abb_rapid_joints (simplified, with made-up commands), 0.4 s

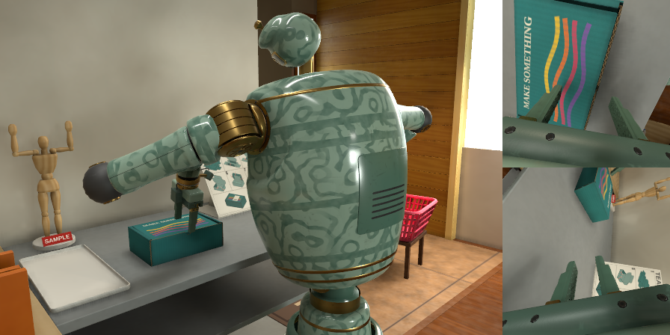R joints 11 90 -46 129 -141 -11 113, 389 -243 843, 54 73 -42, 28 32 90, 30. L joints 69 48 -75 129 90 -112 21, 431 176 829, 25 -1 -97, -97 2 -25, 75. Torso joints 253. Base. Camera -623 766 1209, 77 -62 -18, -63 -78 -2
T_ROB_R: MoveAbsJ [10.6,89.5,-46.1,128.9,-140.7,-11.2,112.6], v10, fine, tool0;
T_ROB_R: g_MoveTo 29.8;
T_ROB_L: MoveAbsJ [69.0,47.8,-75.1,128.9,89.7,-111.5,21.4], v10, fine, tool0;
T_ROB_L: g_MoveTo 74.6;
Set_torso [253.1];
Set_base [0.0,0.0,0.0];

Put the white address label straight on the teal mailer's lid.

T_ROB_R: MoveAbsJ [4.8,94.0,-46.5,124.8,-133.2,-26.3,109.3], v80, fine, tool0;
T_ROB_L: MoveAbsJ [70.4,47.7,-74.5,128.7,92.5,-112.9,24.1], v30, fine, tool0;
T_ROB_L: g_MoveTo 34.6;
Set_base [0.2,0.1,0.0];
